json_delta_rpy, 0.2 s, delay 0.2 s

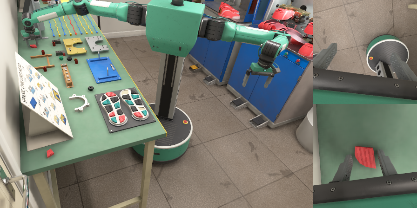R 169 -1010 881, -15 -21 -97, -82 58 0, 51. L 345 525 1054, 0 0 -100, 29 -96 0, 110. Base. Camera 1475 225 1700, -76 -15 -63, -27 96 9

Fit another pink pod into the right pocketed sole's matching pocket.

{"right": {"position": {"x": -0.6, "y": -0.8, "z": -0.3}, "rotation": {"roll": 0.2, "pitch": 0.1, "yaw": 0.0}, "grip": 0.19}}
